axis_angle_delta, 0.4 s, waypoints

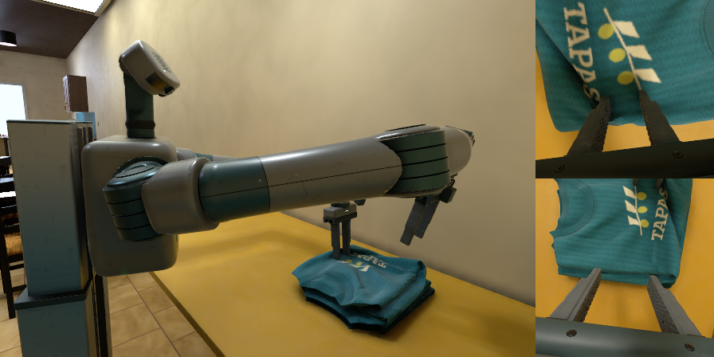R 728 -198 1013, -9 22 -97, 93 37 0, 71. L 667 26 868, 5 -11 -99, -93 -37 0, 44. Base. Camera 109 -759 1293, 33 93 -18, 94 -33 3

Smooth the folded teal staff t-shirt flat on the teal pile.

right position: 0.0 0.0 0.0
left position: -0.1 0.3 -0.1; rotation: 0.90 0.43 0.08 1.1
base: 0.0 0.0 0.0
